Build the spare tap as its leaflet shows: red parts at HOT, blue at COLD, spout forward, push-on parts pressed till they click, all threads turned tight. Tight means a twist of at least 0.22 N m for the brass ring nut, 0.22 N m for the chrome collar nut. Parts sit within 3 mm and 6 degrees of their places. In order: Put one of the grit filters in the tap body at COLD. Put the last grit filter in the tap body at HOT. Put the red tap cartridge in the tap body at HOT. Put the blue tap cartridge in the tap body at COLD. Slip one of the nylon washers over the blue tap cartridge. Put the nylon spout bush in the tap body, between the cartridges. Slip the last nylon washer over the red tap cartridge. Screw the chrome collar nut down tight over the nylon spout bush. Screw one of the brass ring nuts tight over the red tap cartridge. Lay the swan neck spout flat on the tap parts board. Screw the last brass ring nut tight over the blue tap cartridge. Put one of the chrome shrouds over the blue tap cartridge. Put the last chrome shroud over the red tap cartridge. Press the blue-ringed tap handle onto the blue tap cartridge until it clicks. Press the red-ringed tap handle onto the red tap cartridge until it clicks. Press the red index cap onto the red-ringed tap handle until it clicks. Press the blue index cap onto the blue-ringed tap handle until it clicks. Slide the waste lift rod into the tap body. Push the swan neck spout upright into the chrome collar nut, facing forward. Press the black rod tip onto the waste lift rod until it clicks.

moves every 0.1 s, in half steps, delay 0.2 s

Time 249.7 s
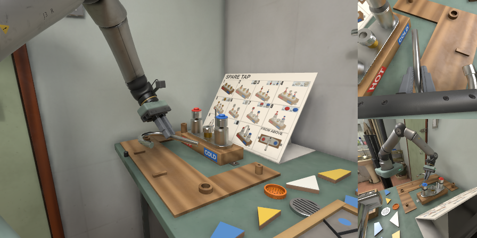C513 R492550413543584467442498419015e457449358

R526444511536520542500
R532442512538520543500
R537444512540520542500
R542446515543522541500
R545448517547522542500
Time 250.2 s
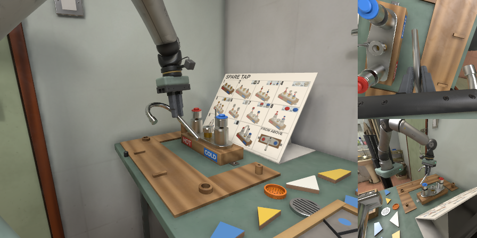C513 R498536415505600492430498429015e468442343

R552450519550522541500
R558454520552522537500
R561460522553522536500
R563472523551522532500
R561488522545518526500
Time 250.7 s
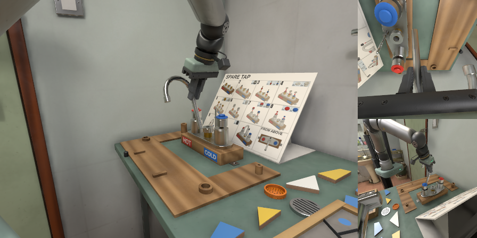C513 R512522420473588539417499444015e485443323

R542508515527510513500
R522520506509504505500
R505516503
R502508501500500500500
hold
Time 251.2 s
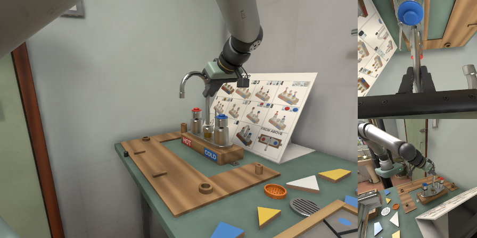C513 R524522424466569564411499453015e499454313

hold
R501506498
R499514497
R500518500
R500518500
R500520500
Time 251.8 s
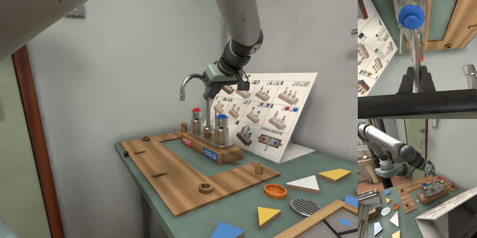C513 R524524424466569564412500453015e499455313

R500520500
R500520500
R500518500
R500516500
R500516500
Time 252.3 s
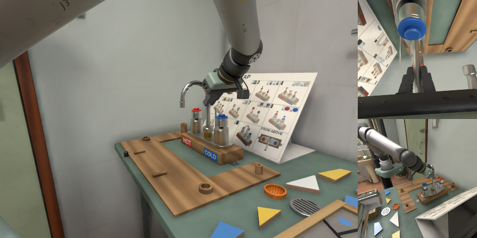C513 R524530424466569564412500453015e501458313

hold
hold
R500508500
R500516500
R500524500
